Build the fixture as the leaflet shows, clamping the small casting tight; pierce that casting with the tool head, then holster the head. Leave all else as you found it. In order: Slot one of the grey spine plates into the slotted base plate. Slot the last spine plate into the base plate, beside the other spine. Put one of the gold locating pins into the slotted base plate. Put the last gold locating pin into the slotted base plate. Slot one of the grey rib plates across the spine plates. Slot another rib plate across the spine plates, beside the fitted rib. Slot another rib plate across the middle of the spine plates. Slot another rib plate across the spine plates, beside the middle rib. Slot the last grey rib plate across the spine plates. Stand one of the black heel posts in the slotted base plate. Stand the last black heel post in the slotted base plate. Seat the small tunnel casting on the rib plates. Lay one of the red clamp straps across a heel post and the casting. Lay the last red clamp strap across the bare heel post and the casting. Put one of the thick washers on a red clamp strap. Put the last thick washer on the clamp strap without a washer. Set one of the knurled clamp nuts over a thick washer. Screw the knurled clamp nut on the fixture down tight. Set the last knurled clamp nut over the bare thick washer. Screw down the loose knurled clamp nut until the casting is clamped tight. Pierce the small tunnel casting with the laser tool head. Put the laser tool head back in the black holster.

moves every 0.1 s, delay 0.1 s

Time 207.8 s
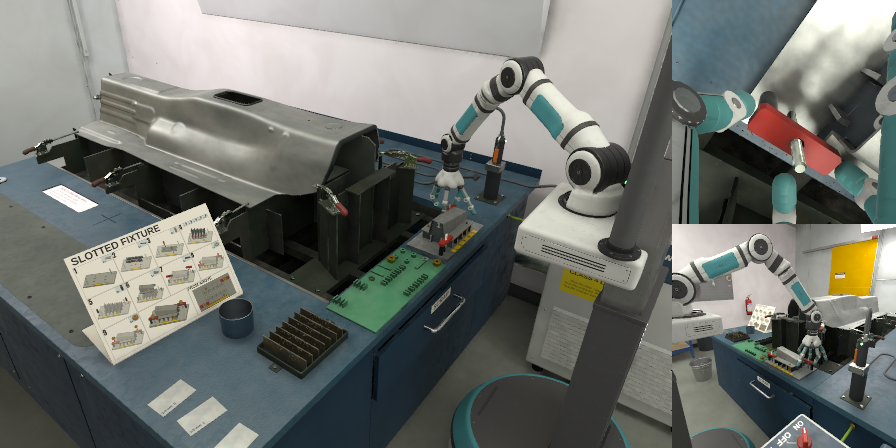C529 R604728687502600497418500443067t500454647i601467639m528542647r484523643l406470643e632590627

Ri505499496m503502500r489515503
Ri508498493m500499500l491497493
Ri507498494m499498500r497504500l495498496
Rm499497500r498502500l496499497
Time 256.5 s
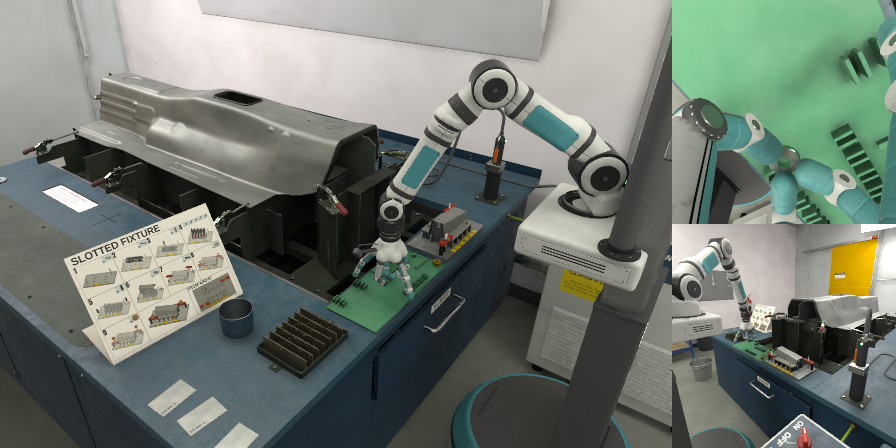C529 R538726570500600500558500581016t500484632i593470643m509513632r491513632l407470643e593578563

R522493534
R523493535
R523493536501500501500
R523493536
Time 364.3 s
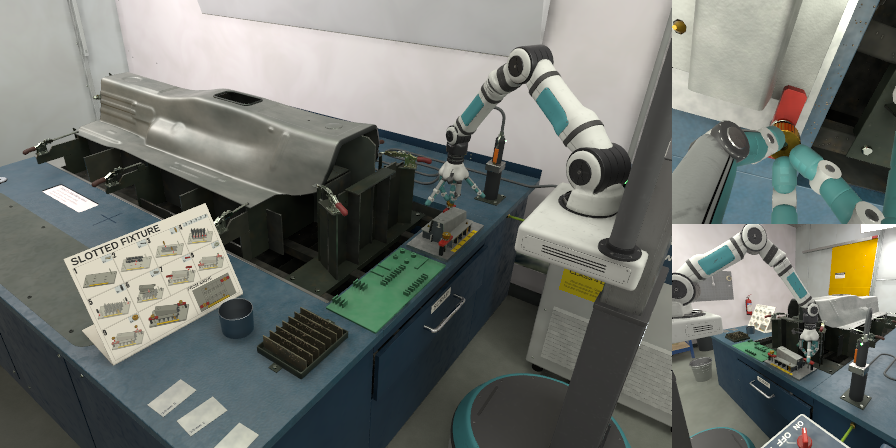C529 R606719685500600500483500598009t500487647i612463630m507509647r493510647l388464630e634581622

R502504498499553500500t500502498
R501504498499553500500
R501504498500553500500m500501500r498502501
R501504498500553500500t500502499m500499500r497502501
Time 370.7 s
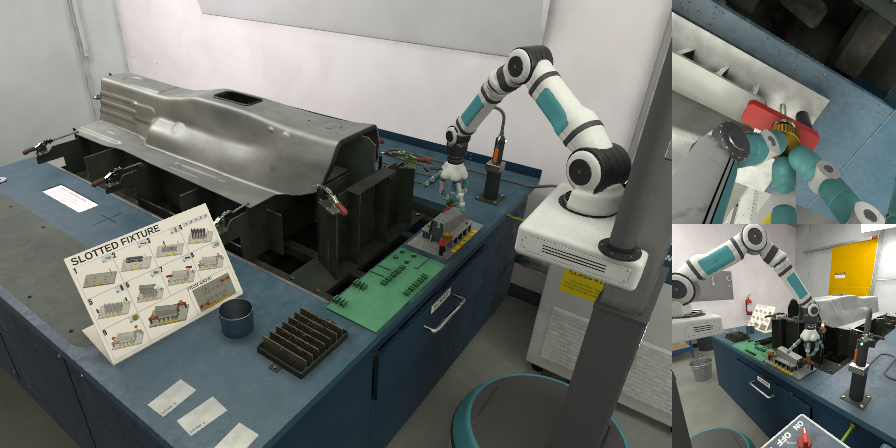C529 R606719685501600500595499530007t500489646i613463629m507509647r492510647l387464629e634581622

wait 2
Rm501505501
R501504498
R501500498t500498500m501505501
R501497498500498501500
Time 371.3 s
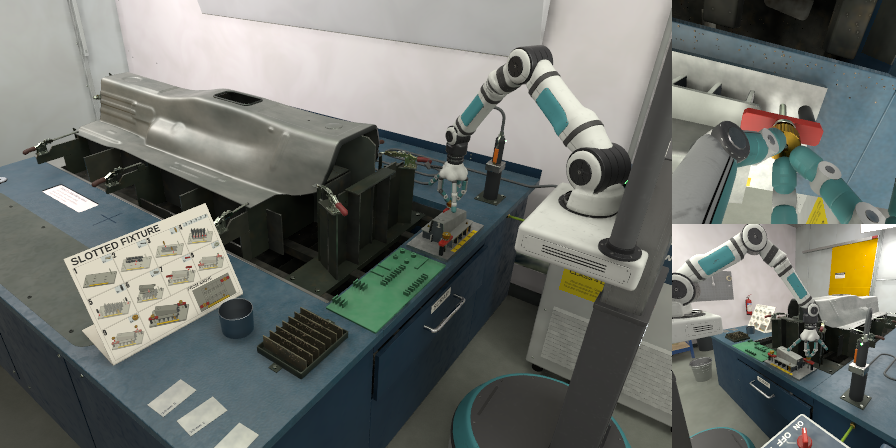C529 R606719685501600500598499520009t500488646i613463629m507511647r493511647l387464629e634581622

R502496498500479501500t500499500m500502501
R502497499500459500500m500498499r500501500
R501498500500450500500t500501500m499496499r500498499
R500499499500448500500
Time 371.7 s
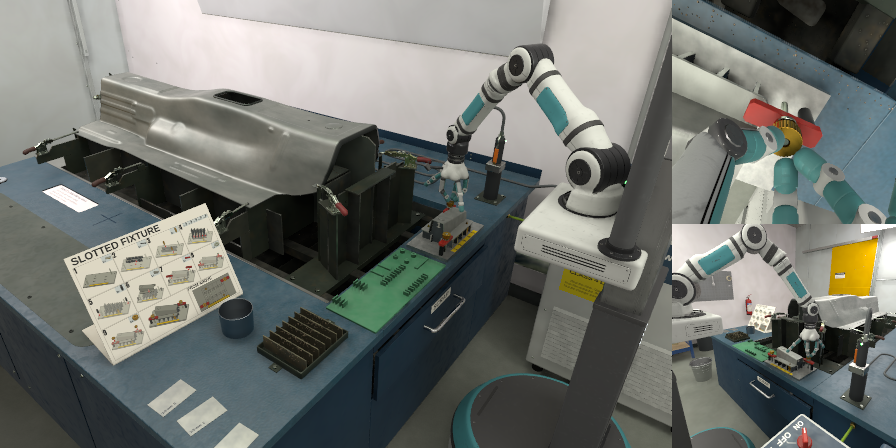C529 R607718685500600500587500549013t500487647i613463629m508514648r492513648l387463629e635580622

R500499499500448500500r500498499
R500499499500448500500
R501499500500448500500
R501499500500448500500
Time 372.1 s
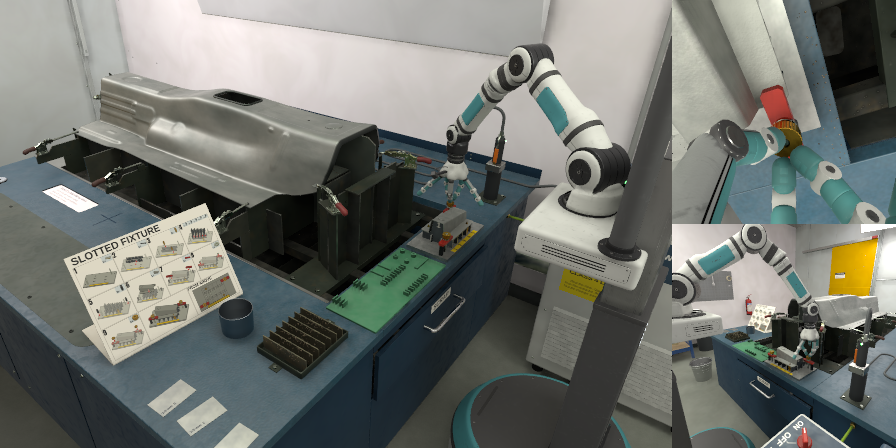C529 R606718685500600500528500596010t500488647i613463629m507510647r492511647l387463629e635580622

R501500499500447500500
R500500499500447500500
R500499499500448500500
R500499499500448500500
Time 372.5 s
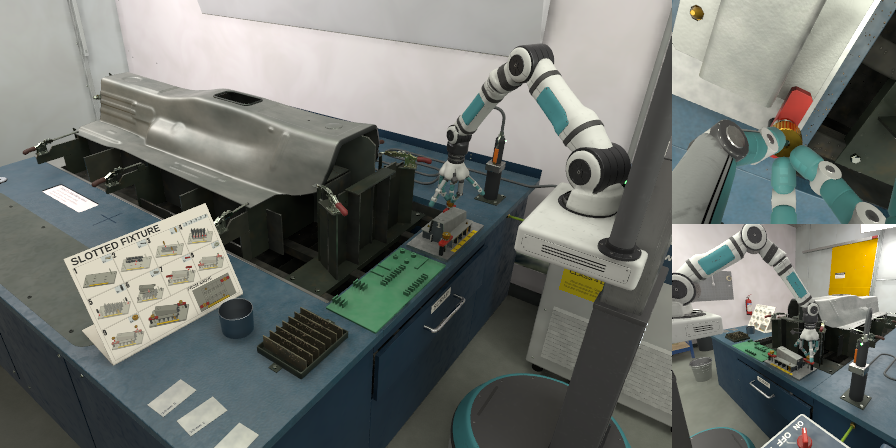C529 R606718685500600500451500587009t500488647i613463629m507510647r492511647l387463629e635580622

R501499499500448499500
R501499500500448499500
R500499500500448500500
R500499499500448500500
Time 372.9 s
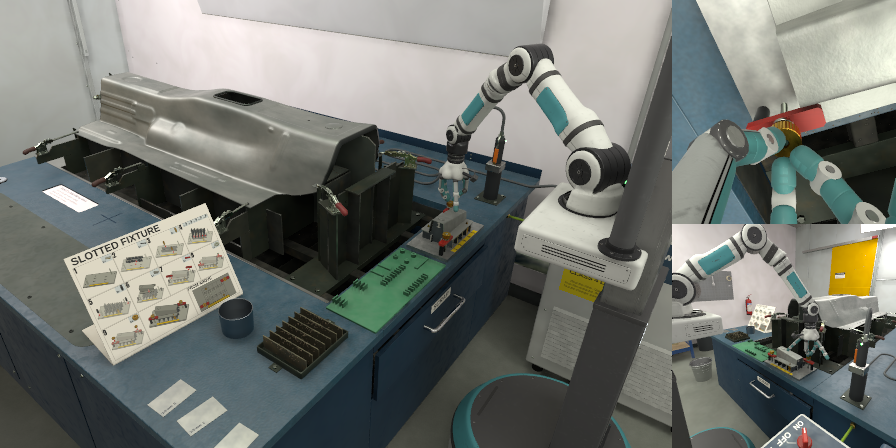C529 R606718685501600500402501518009t500488647i613463629m507510647r492511647l387463629e634580622

R501499499500448500500
R501499499500447500500
R501499499500447500500
R500499499500448500500
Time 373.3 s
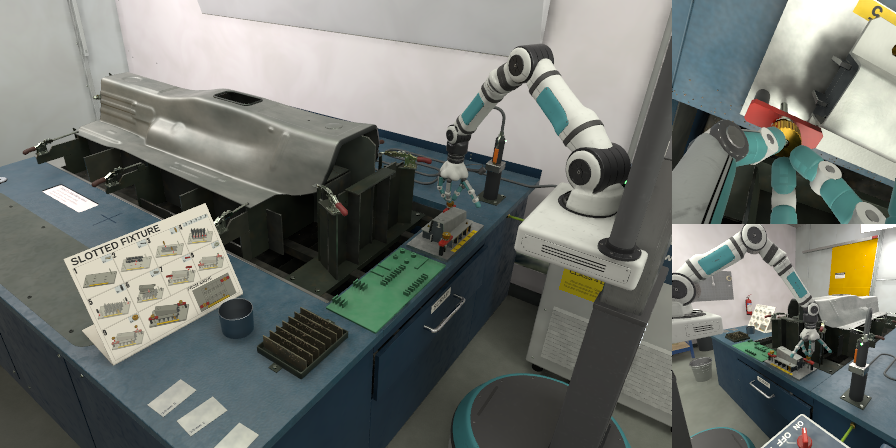C529 R606718685500600500413500451009t500488647i613463629m507510647r492511647l387463629e635580622

R500499499500448500500
R501500499500448500500
R501500499500448500500
R501500499500451500500
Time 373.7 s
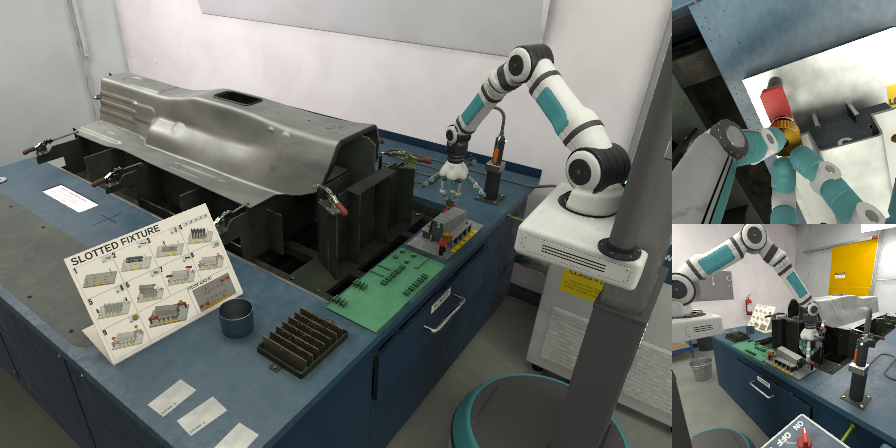C529 R606718685500600500482500402009t500488647i613463629m507510647r492511647l387463629e634580622

R500503500500469500500
R500506500500493500500
R501504499500521500500
R501504499500542500500
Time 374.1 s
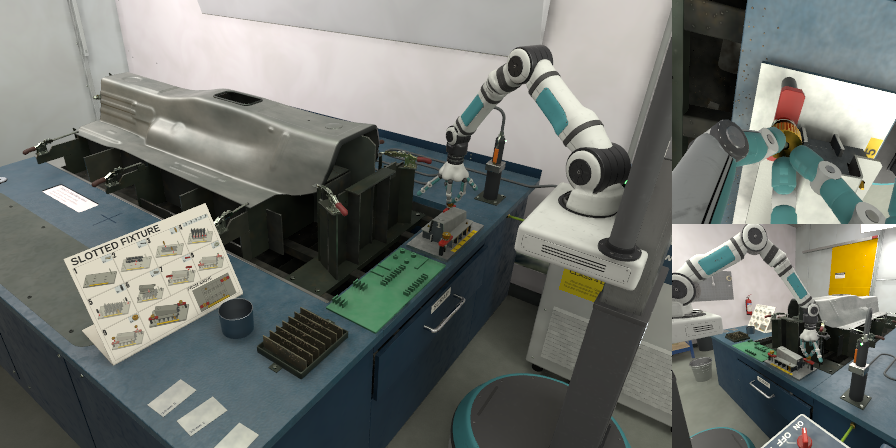C529 R606719685501600500518500402009t500488646i613463629m507510647r493510647l387464629e634581622

R501504499500551500500
R501504499500553500500
R501504499500554500500
R501504499500554500500
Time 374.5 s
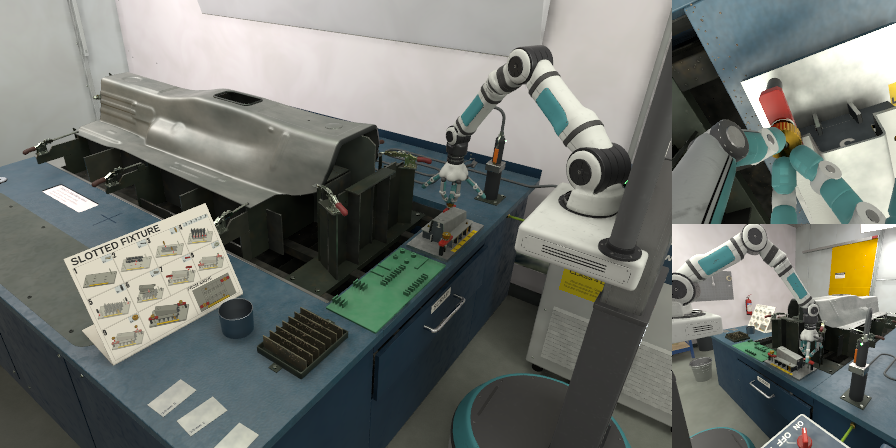C529 R606719685500600500444500417009t500488646i613463629m508510646r493510646l387464629e634581622

R501504499500554500500
R501504499500554500500
R501504499500554500500
R501503499500554500500t500499501
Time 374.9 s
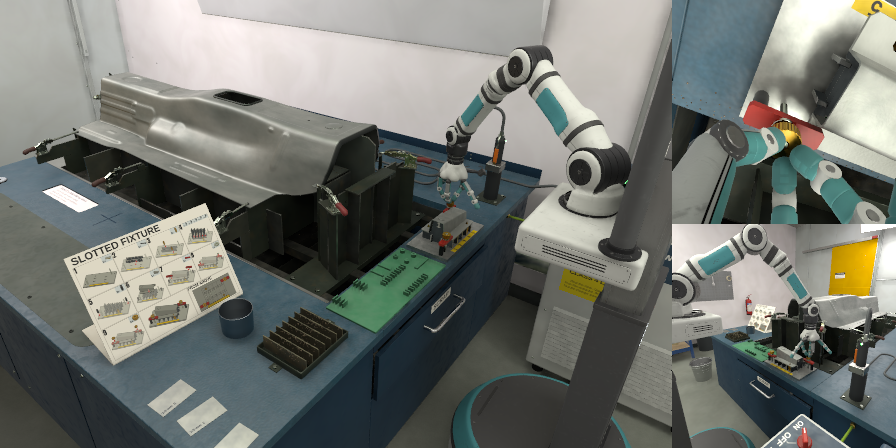C529 R606719685500600500404500472009t500488646i613463629m508510646r493510646l387463629e634581622

R501503499500553500500
R501503498500553500500m499501501
R501503498500554500500
R501504498500554500500
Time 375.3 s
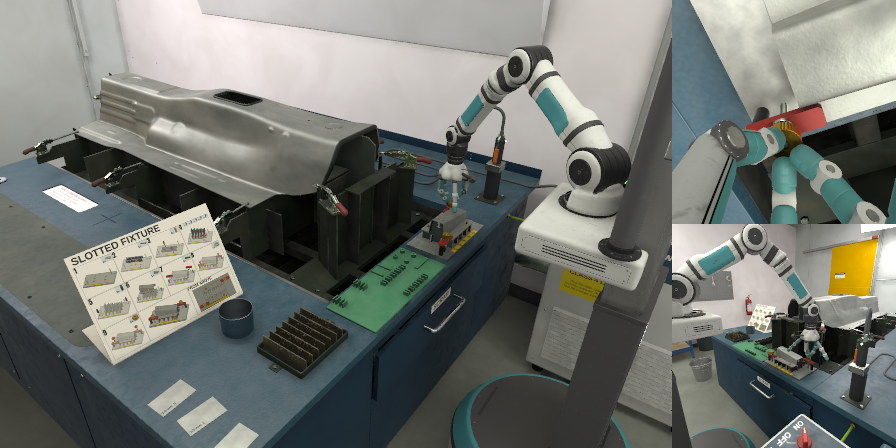C529 R606719685500600500418500557009t500488647i613463629m507510647r492510647l387464629e634581622

R501504498500554500500m499502500
R501504498500553500500
R501503498500553500500m500502500
R501503498500554500500
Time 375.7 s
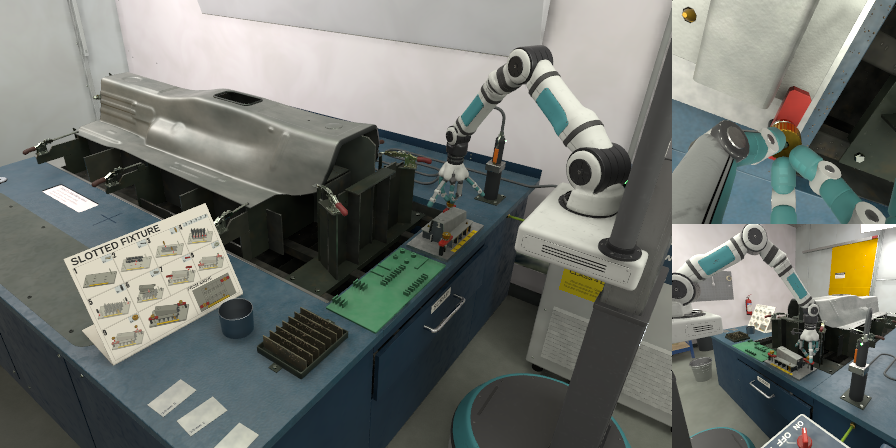C529 R606719685500600500472500596009t500488647i613463629m507510646r492510647l387463629e634581622

R501503499500554500500m500501500
R501503499500554500500m500500501
R501503499501554500500m500499500
R501503499501553500500
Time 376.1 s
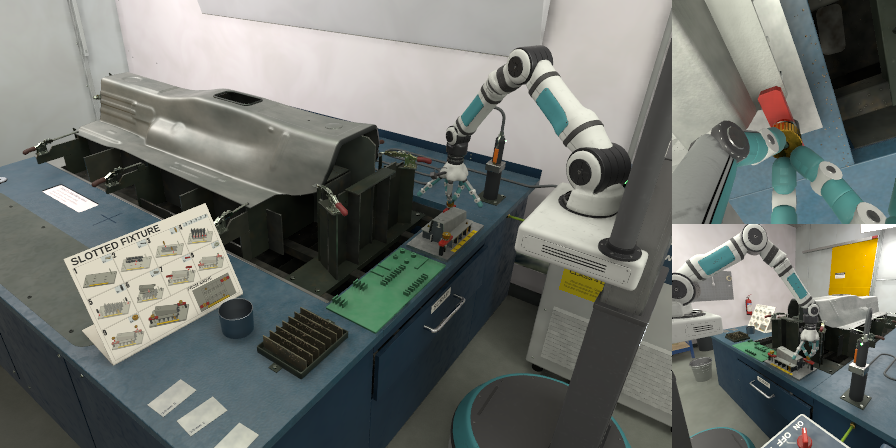C529 R606719685501600500549500587009t500488647i613463629m507510646r493510647l387464629e634581622

R500503499500553500500
R500503499500550500500
R501503499500532500500
Rt500498500
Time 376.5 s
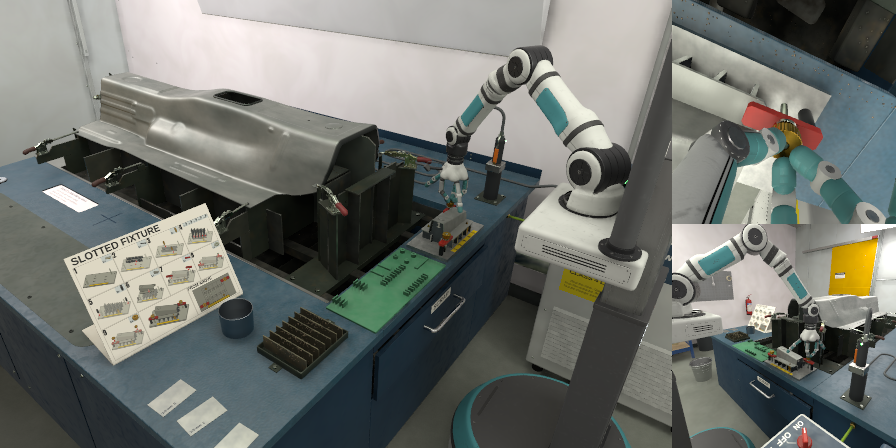C529 R606719685501600500595500530009t500488646i613463629m507510646r492511647l387463629e634581622

R501503499500503500500
Rt500498501r500499500
Rt500498501
R500502499m500501500
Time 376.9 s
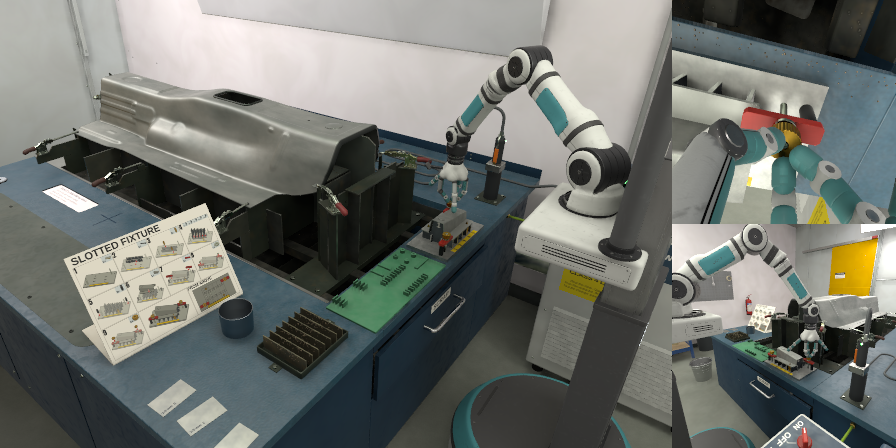C529 R607719685501600500598499520009t500488646i613463629m507509646r492510646l387464629e634581622

R500499499m500501501
R500496499500497501500
R501496498500479501500t500499501
R501497499501459500500t500501500
R501499499501450500500m500500499
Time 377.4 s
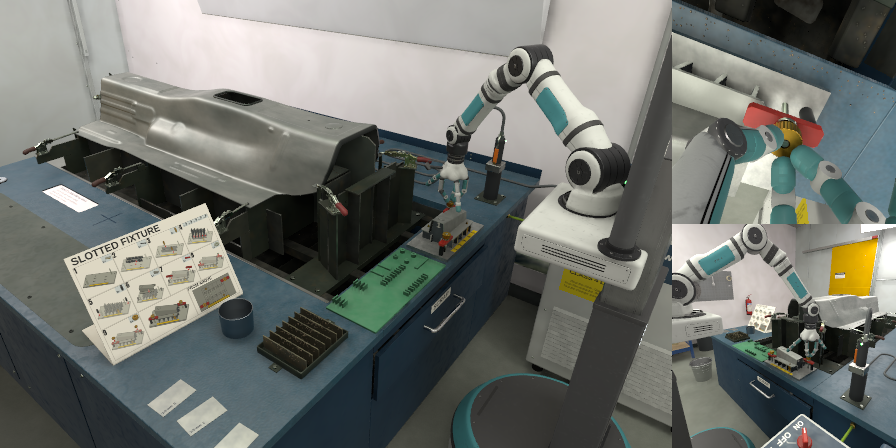C529 R606718685500600500592500540010t500486647i613463629m508511647r492510647l387463629e634581622

R500499499500448500500
R501499500500448500500
R501499500500448500500
R501499499500447500500
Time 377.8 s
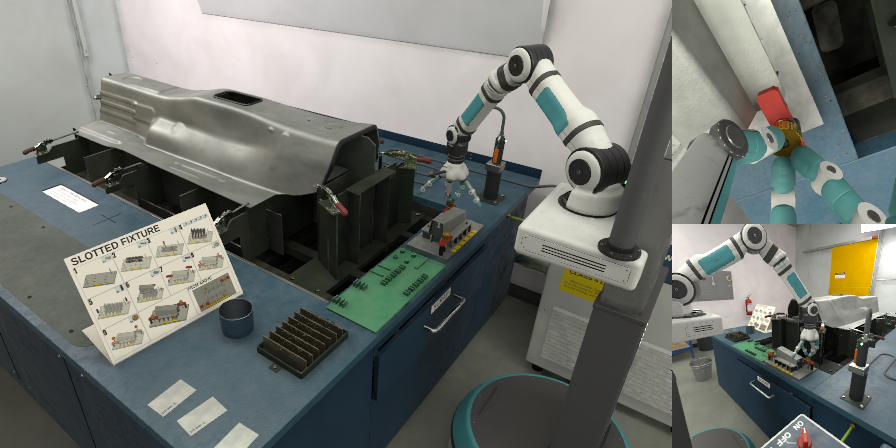C529 R606718685500600500528500596010t500487647i613463629m508510646r492510647l387463629e635580622

R500499499500447500500
R500499499500448500500
R500499499500448500500
R501499499500448500500
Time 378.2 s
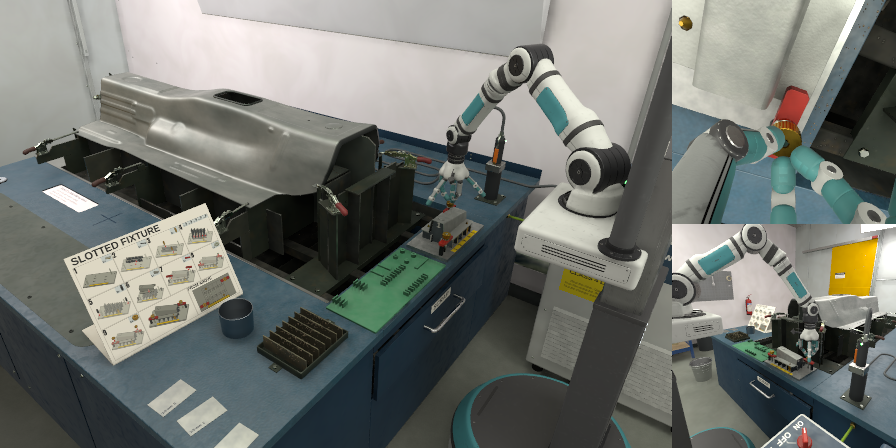C529 R606718685500600500451500587010t500487647i613463629m508511646r492510647l387463629e635580622

R501500500500448500500
R501500500500448500500
R500499499500448499500
R500499499500448500500
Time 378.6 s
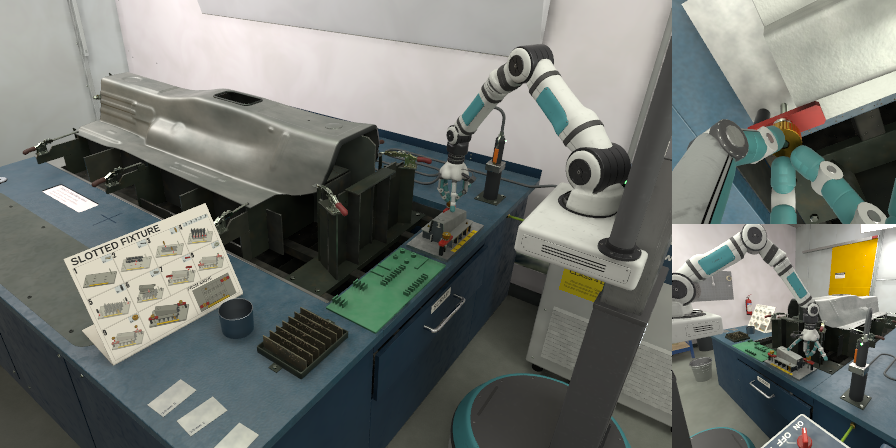C529 R606718685500600500404500528010t500487647i613463629m508511646r492510647l387463629e634580622

R500499499500447500500
R501499499500447500500
R501499499500448500500
R501499499500448500500
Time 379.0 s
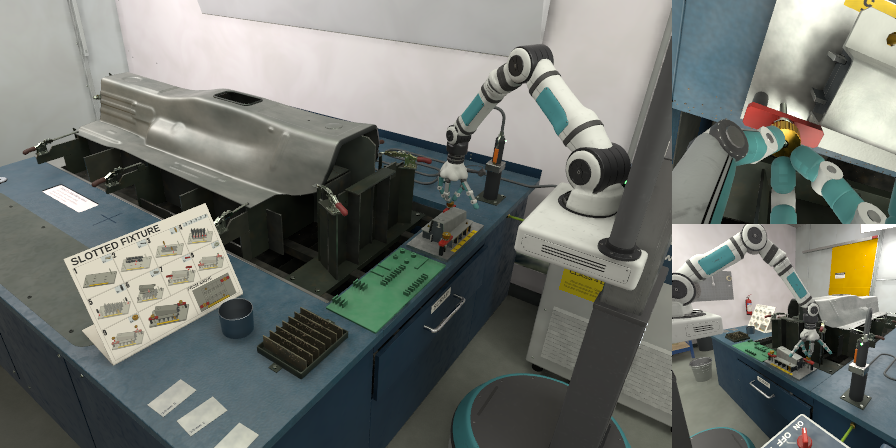C529 R606718685500600500413500451010t500487647i613463629m508511646r492510647l387463629e634581622

R500499500500448500500
R500499500500448500500
R501499499500448500500
R501499499500448500500
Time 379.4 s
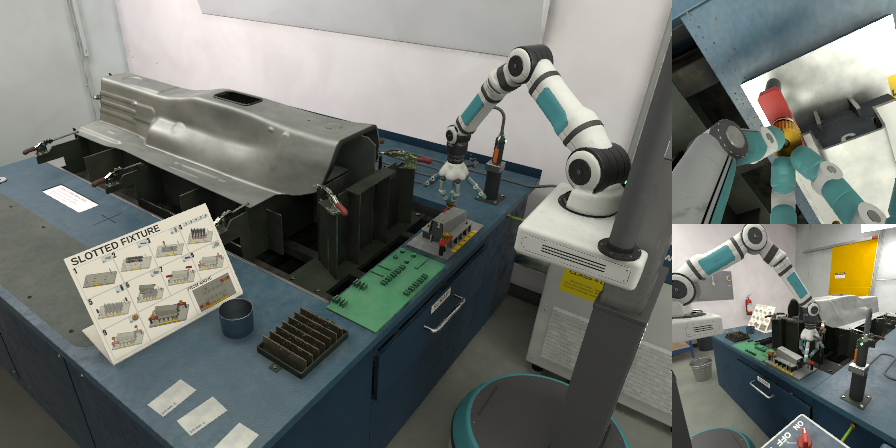C529 R606718685501600500473500404010t500487647i613463629m508511646r492510647l387463629e634581622

R501500499500451500500
R500503499500469500500
R500506499500493501500
R501505499500520501500t500501500
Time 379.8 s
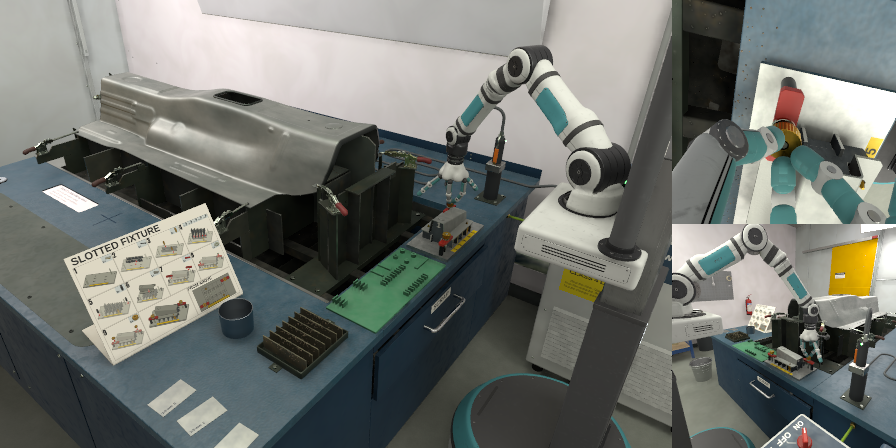C529 R606719685501600500519500402009t500487647i613463629m508510646r493510646l387464629e634581622

R501504499500542500500r500501501
R501504500500552499500m499500501
R501504499500554500500t500501499r499501501
R502504499501554500500t500501499
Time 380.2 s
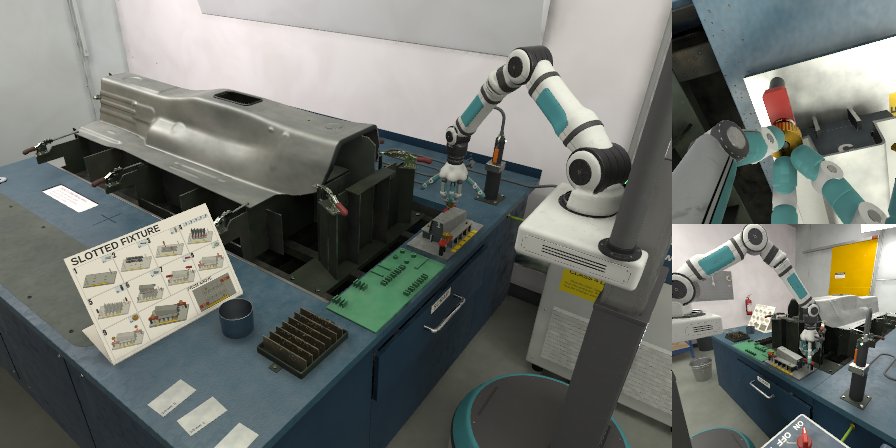C529 R606719685500600500460500408009t500487647i613463629m508510646r494510646l387463629e634582622

R502504499500554500500
R501504499500553500500t500502499m499501501
R501504499500553500500r499501501
R501504499500554499500
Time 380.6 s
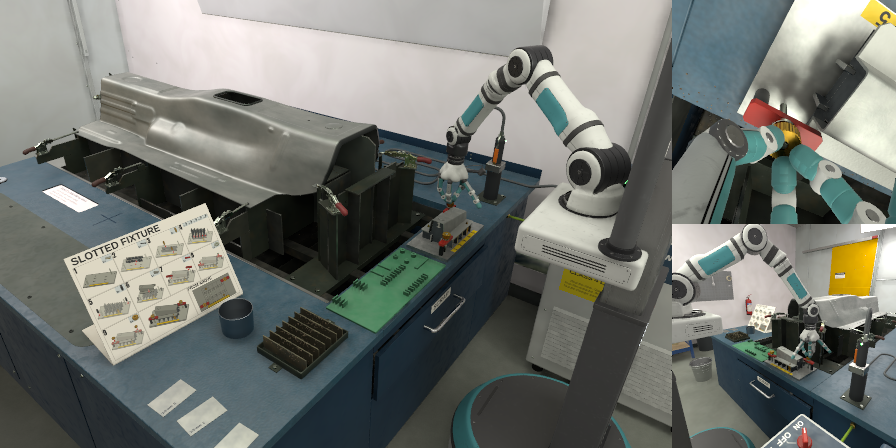C529 R606719685500600500407500463009t500486647i613463629m508509646r493510646l387463629e634581622

R501504499500554499500t500503498m499502501
R502504499500553500500r499502501
R502504499500553500500
R502504499500554500500t500504498
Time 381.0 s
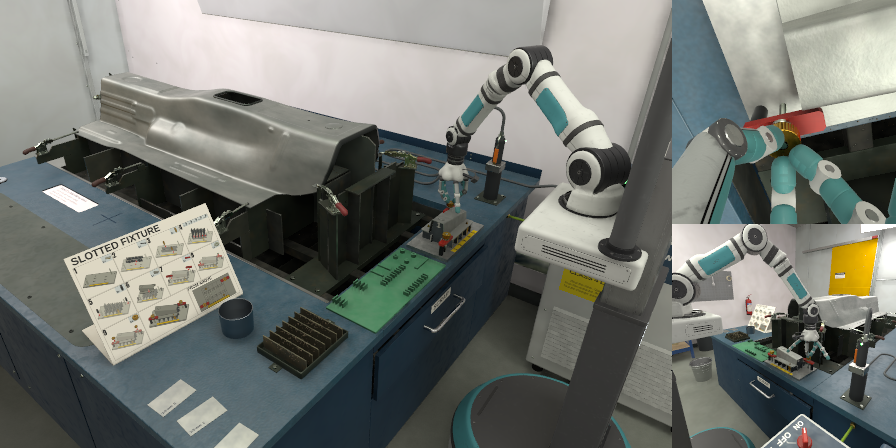C529 R606719685500600500408500539009t500486647i613463629m507509646r493510646l387463629e634581622

R501504499500554500500
R501504499500554500500m499503501
R501504499500554499500t500504498
R501503498499554500500t500505498
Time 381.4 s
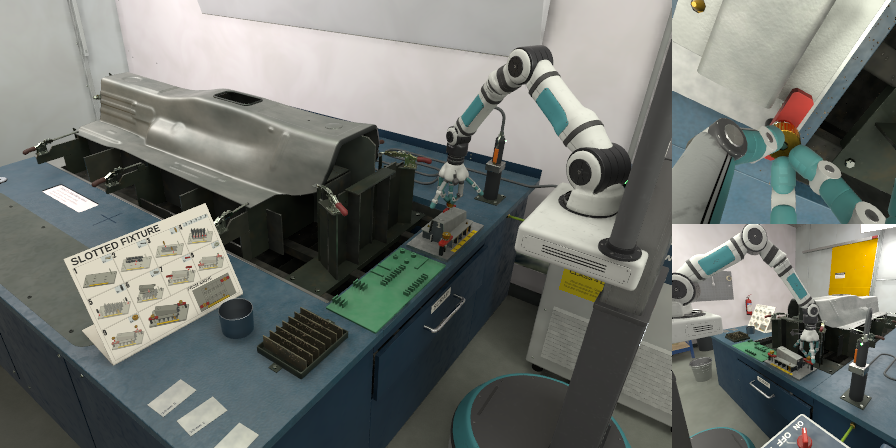C529 R606719685500600500473500596009t500486647i613463629m507509646r493510646l387463629e634581622

R501503498500553500500
R502503499500553500500
R502504499500554500500
R502503499500554500500r499502501
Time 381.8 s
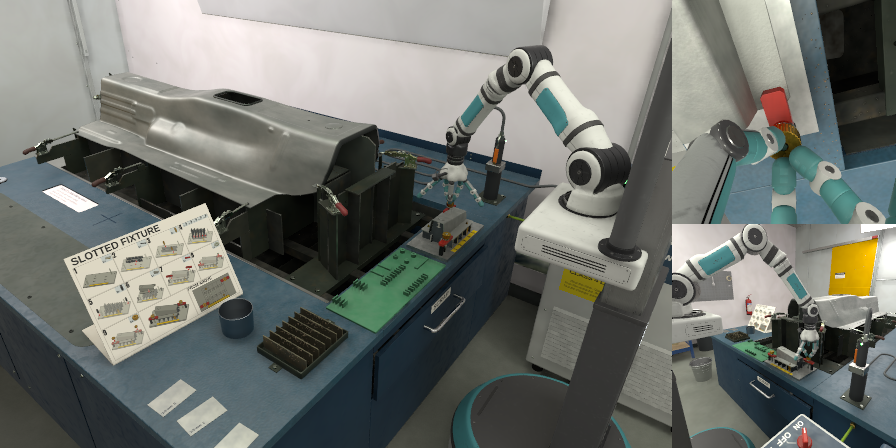C529 R606719685500600500549499587009t500487647i613463629m507510646r492510646l387463629e634581622

R501503499500553500500m500503502
R501503499500553501500r499501502
R502503498500550501500t500504498
R502504498499532500500t500501500r500501501
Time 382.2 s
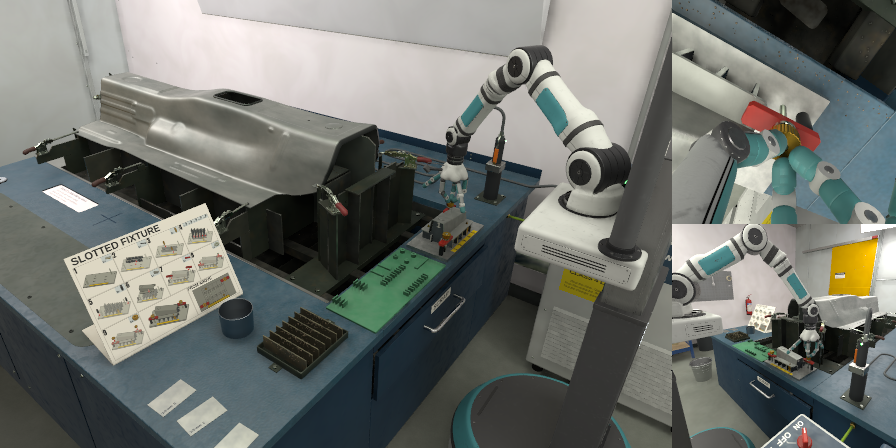C529 R606719685500600501595500530006t500491645i613463629m507510647r493510647l387463629e634581622

R501504498499513500500t500497501
hold
Rm501504501r499501501
R501503498t500499501
R501500498
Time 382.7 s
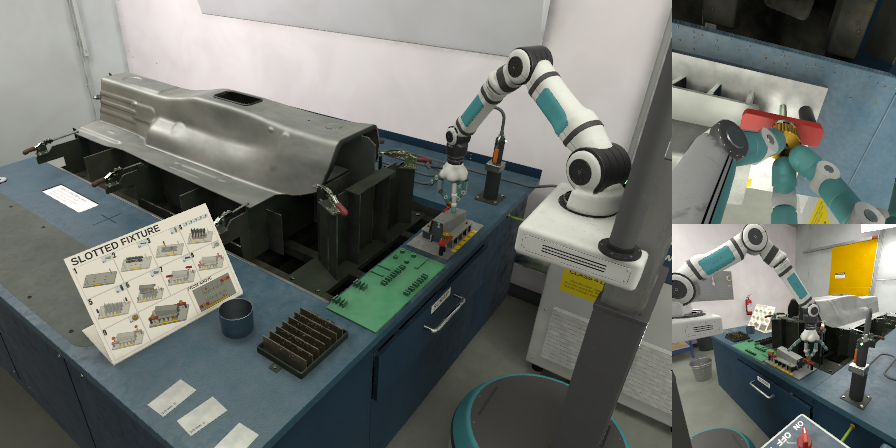C529 R606719685500600500598500519008t500488646i613463629m507510647r493510647l387463629e634581622

R501496498500497500500
R501496498500479500500m500501500
R501497499500459500500m500498500r500500499
R501499500500450500500m500498499r501499499
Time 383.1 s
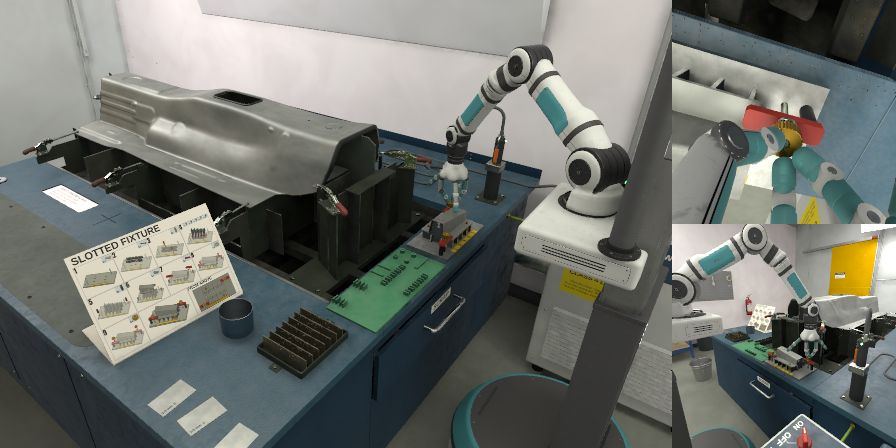C529 R606718685501600500592499540011t500487647i613463629m508512647r492511648l387463629e634581622

R500499500500448501500
R500499499500447501500
R501499499500447500500
R501499500500448500500
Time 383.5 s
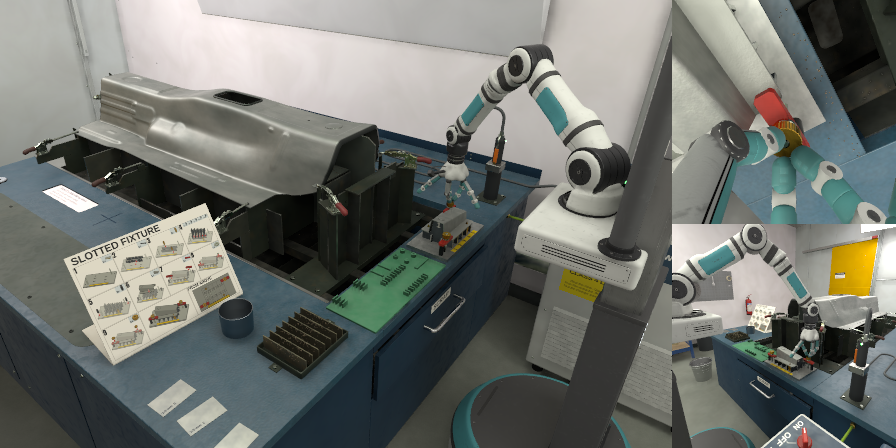C529 R606718685500600500546500589010t500487647i613463629m508511647r493510647l387463629e634580622

R500499500500448500500
R501499499500448500500
R501499499500448500500
R501499499500448500500
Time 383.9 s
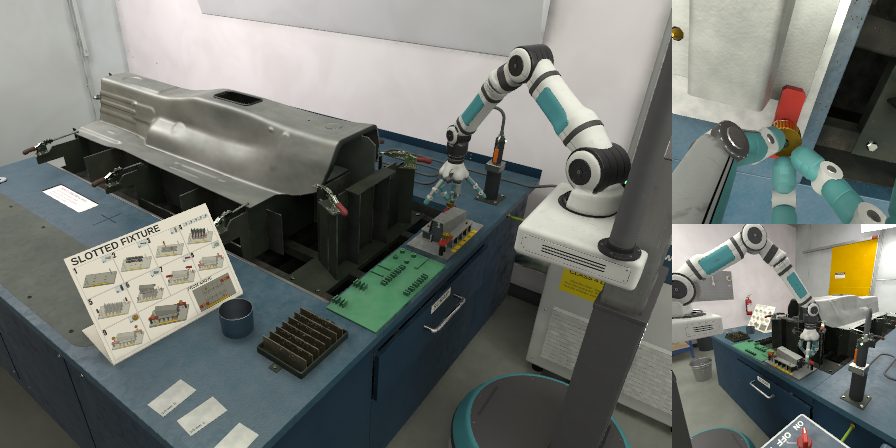C529 R606718685500600500469500595010t500487647i613463629m508511647r493510647l387463629e635580622

R500499499500448500500
R500500499500448500500
R500499500500447500500
R501499500500447500500
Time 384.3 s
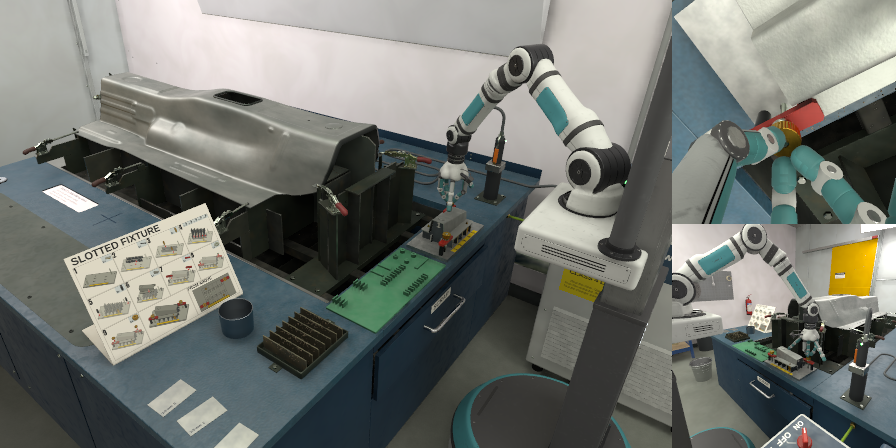C529 R606718685500600500411500546009t500487647i613463629m508511647r493510647l387463629e635580622

R501499499500448500500
R501499499500448500500
R500499499500448500500
R500499499500448500500
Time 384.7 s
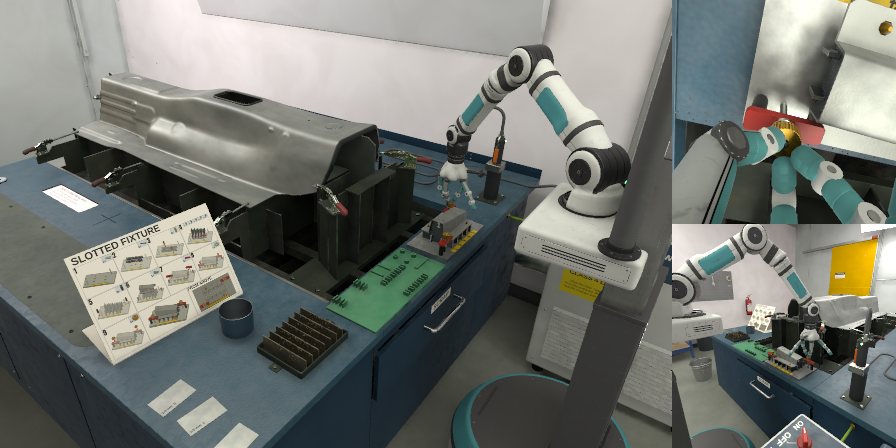C529 R606718685500600499408500460009t500487647i613463629m508511647r493510647l387463629e635581622

R500499499500448500500
R501499499500448500500
R501499499500448500500
R501499499500447500500
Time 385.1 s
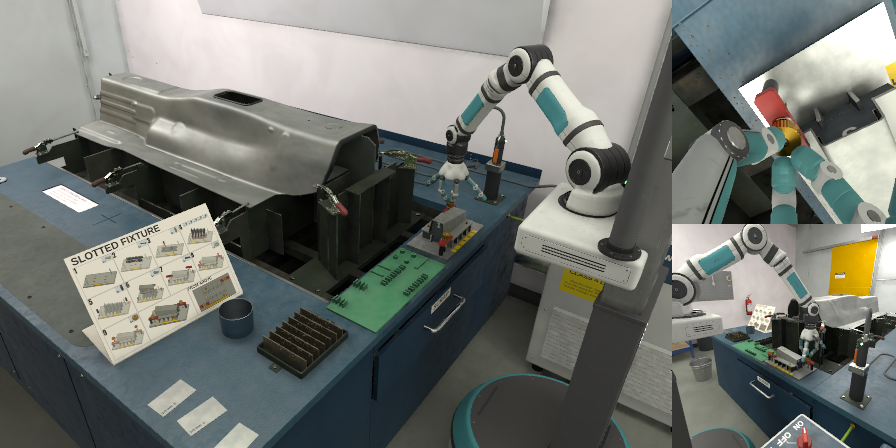C529 R606718685501600499454500411009t500487647i613463629m508511647r493510647l387463629e634581622

R500500499500451501500
R500504499500470501500
R501507499500493500500
R501504500501520500500
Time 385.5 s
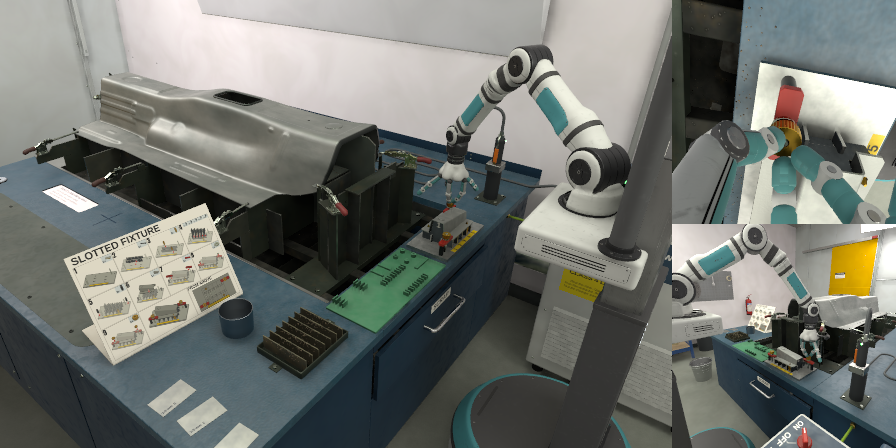C529 R606719685500600499518499402009t500487647i613463629m508511647r493510647l387463629e634581622

R501504499500542500500t500499500
R501504499500552500500m499499500
R501504499500553500500r499500500
R501504499500553500500
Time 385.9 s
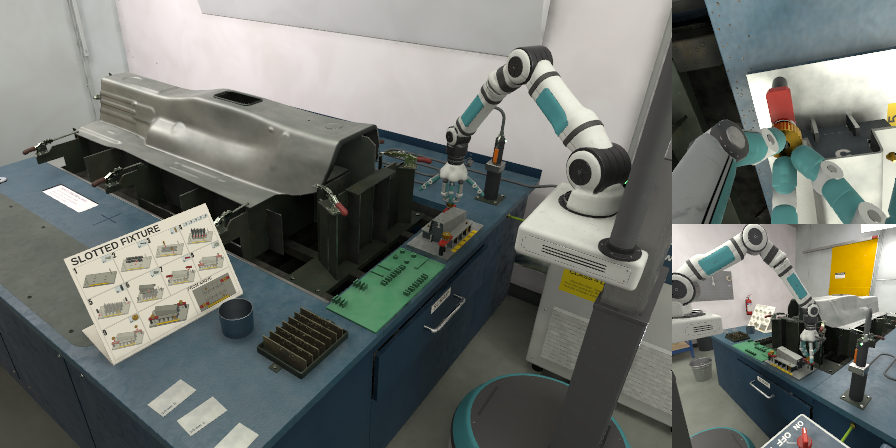C529 R606719685500600500469500405009t500488646i613463629m508510646r493510646l387463629e634581622

R502504499500554500500m498500500
R502503499500554500500
R501503499500554500500t500499501
R501503499500554500500
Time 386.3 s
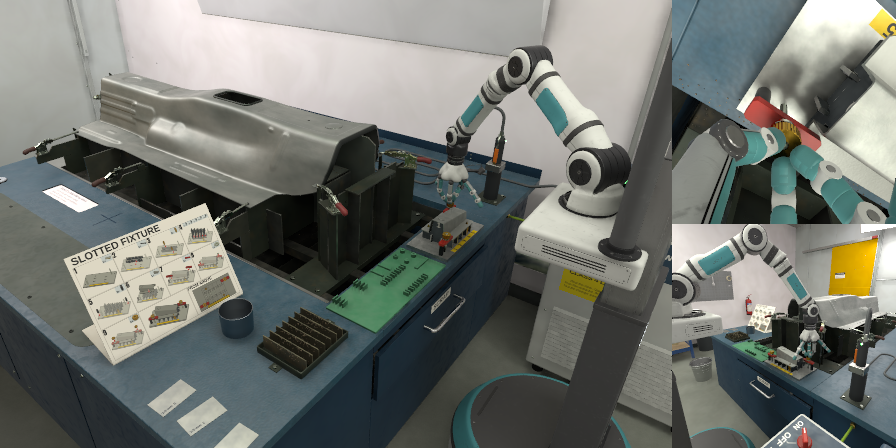C529 R606719685500600500411500454009t500488646i613463629m508510646r493510646l387463629e634581622

R501503499500553500500m498501501r500500501
R501503499500553500500
R502503499500554500500
R502504499500554500500
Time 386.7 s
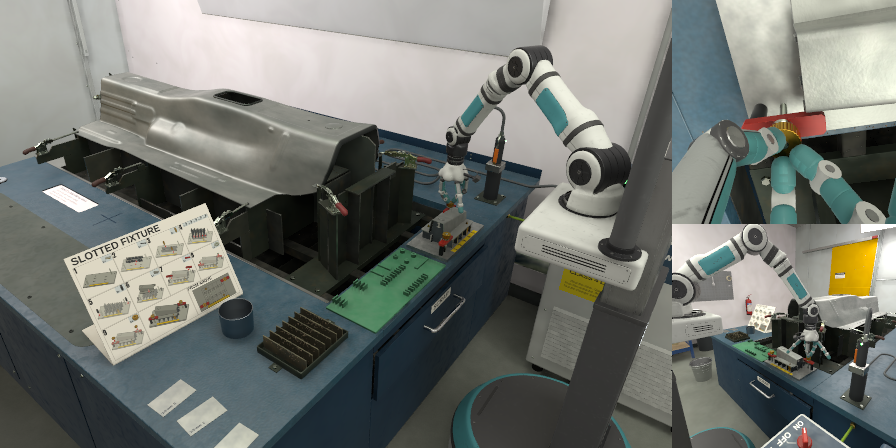C529 R606719685500600500405500530008t500488647i613463629m508509647r493509647l387464629e634581622

R502504498500553500500r500501500
R502504498500553500500
R501504498500554500500m498502500
R501503498499554500500
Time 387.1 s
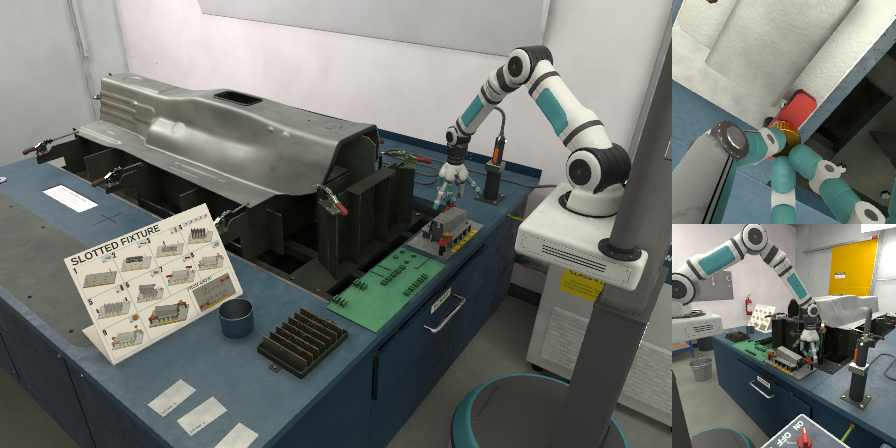C529 R606719685500600500454500589008t500488647i613463629m507509647r492510647l387464629e634581622

R501503498499554500500
R502503498500554500500t500498501
R501503498500553500500m499502501
R501503498500553500500m499503501
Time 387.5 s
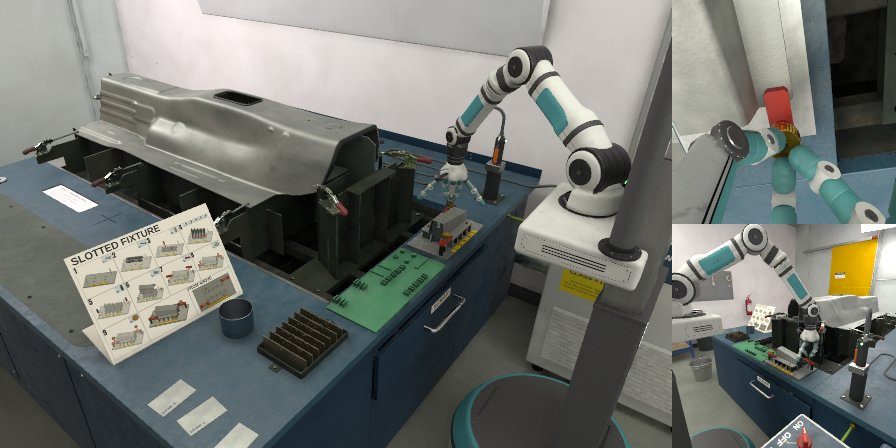C529 R606720685500600500531500595008t500488646i613463629m507509646r493510646l387463629e634581622

R501503498500554500500
R501503498500554500500
R501503498500550500500
R501503498500532500500
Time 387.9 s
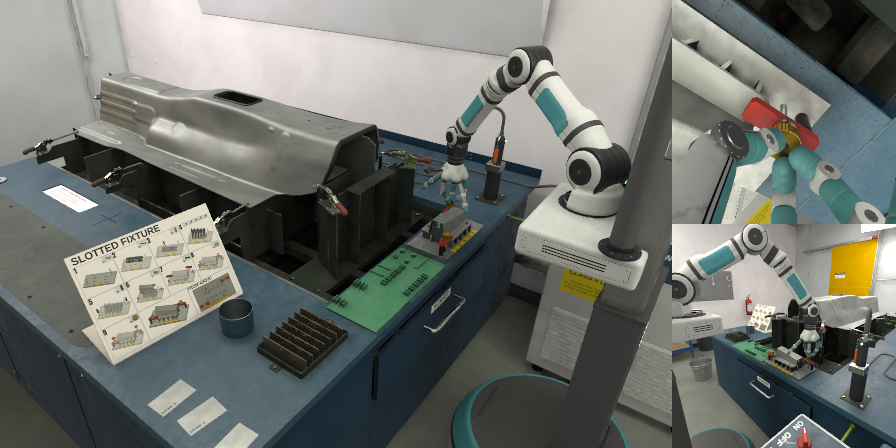C529 R606720685500600500589500546008t500488646i613463629m507510647r493510647l387463629e634581622

Rt500497501
hold
hold
R500499498m500504500
R500496498500497500500
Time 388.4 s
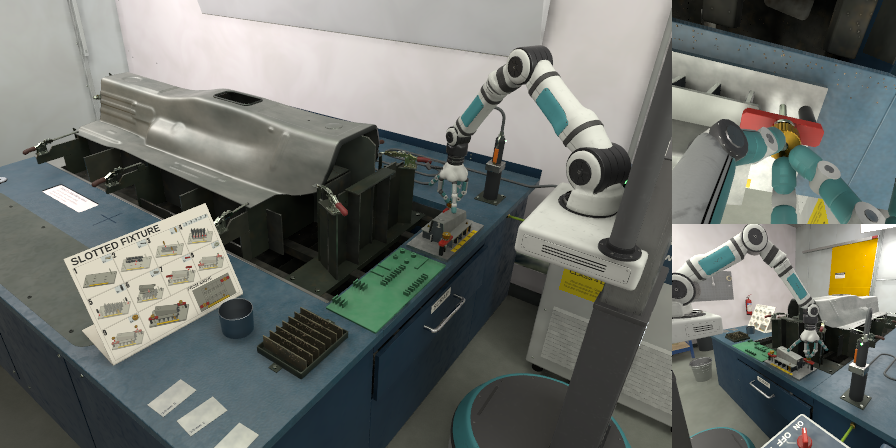C529 R606720685500600500598499520008t500487646i613463629m507509646r493510646l387463629e634581622

R501496499500479500500t500499501m500501500
R501497500500459500500t500501500m500498500
R501499499500450500500t500502499
R500499499500448500500
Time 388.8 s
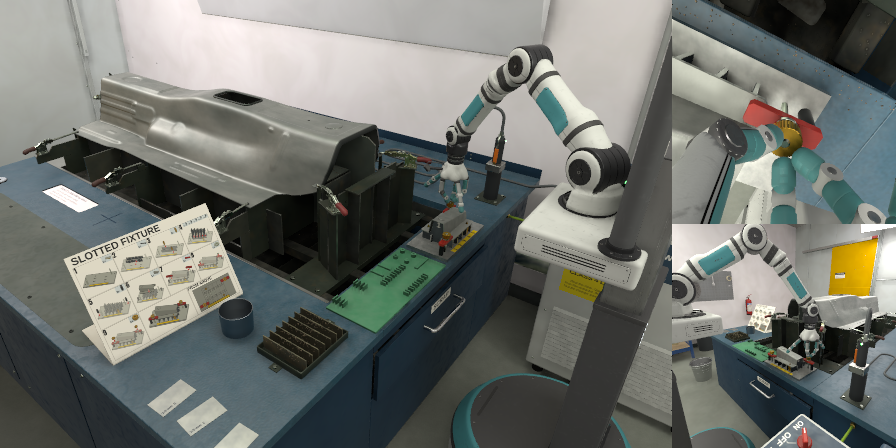C529 R606719685501600500582499557011t500486647i613463629m507511647r492510647l387463629e634581622

R500499499499448500500
R501499500499448500500
R501499500500448500500
R501499499500448500500
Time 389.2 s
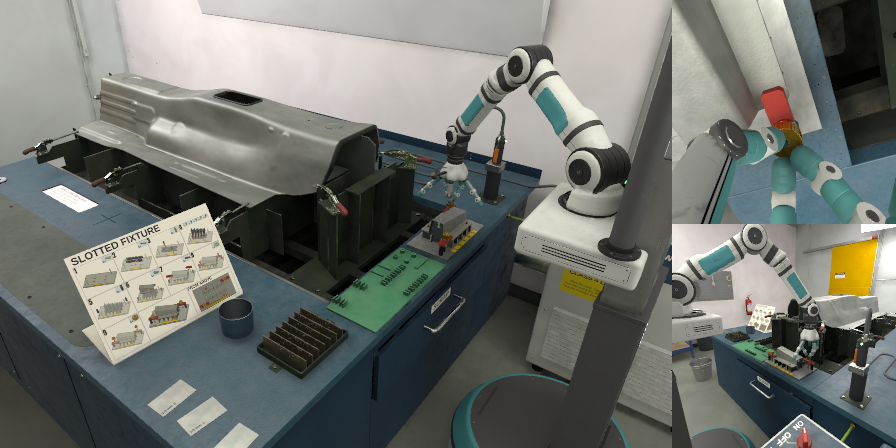C529 R606719685501600500518500598010t500487646i613463629m507511647r492510647l387463629e634581622

R500499499500447500500
R500499499500447500500
R500499499500448500500
R501499500500448500500
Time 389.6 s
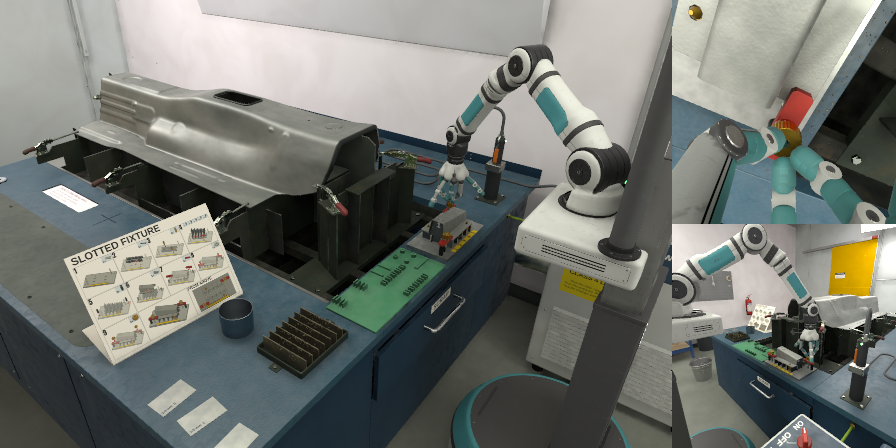C529 R606719685500600500443500582010t500487646i613463629m507511647r492510647l387463629e634581622

R501499500500448500500
R501499499500448500500
R500499499500448500500
R500499499500448500500
